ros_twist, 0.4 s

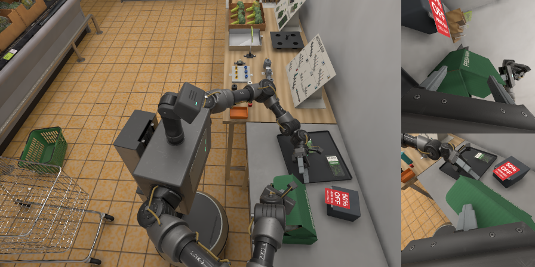R 473 -5 1064, 26 66 -71, 93 -37 0, 0. L 577 155 963, 14 -99 -4, -44 -10 89, 94. Base. Camera 319 -451 1961, -22 57 -79, 96 29 -5

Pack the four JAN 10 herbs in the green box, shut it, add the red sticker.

right_twist: {linear: {x: 0.000, y: 0.000, z: -0.002}, angular: {x: 0.00, y: 0.00, z: 0.00}}
right_gripper: {position: 0.000}
left_twist: {linear: {x: 0.031, y: -0.183, z: -0.003}, angular: {x: -0.01, y: 0.00, z: 0.00}}
left_gripper: {position: 0.090}
cmd_vel: {linear: {x: 0.000, y: 0.000}, angular: {z: 0.000}}
